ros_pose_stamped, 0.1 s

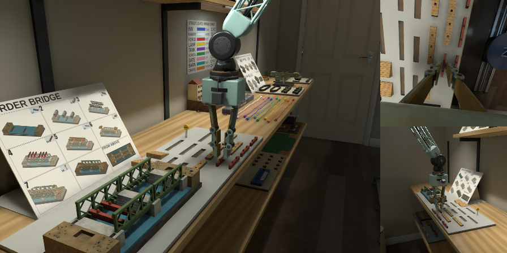R 817 105 56, 0 0 -100, -100 1 0, 20. Camera 490 1019 430, 42 -86 -29, -90 -44 0
pose: {position: {x: 0.8173, y: 0.1046, z: 0.0560}, orientation: {x: 0.703, y: -0.711, z: 0.002, w: 0.001}}
gripper: {position: 0.0203}

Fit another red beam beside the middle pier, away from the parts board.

pose: {position: {x: 0.8175, y: 0.1047, z: 0.0475}, orientation: {x: 0.703, y: -0.711, z: 0.002, w: 0.001}}
gripper: {position: 0.0198}
